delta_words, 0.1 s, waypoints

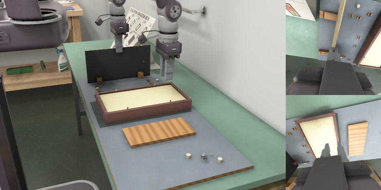R 84 365 918, 0 100 0, 34 1 -94, 26. L -108 362 1220, 0 100 0, 33 0 -94, 1. Base. Camera 524, 0 44 90, 100 0 0

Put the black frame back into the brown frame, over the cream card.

R right 8 up 4 near 7 tipaway 0 L right 1 up 28 near 1 tipaway 0 close 1 B500500500
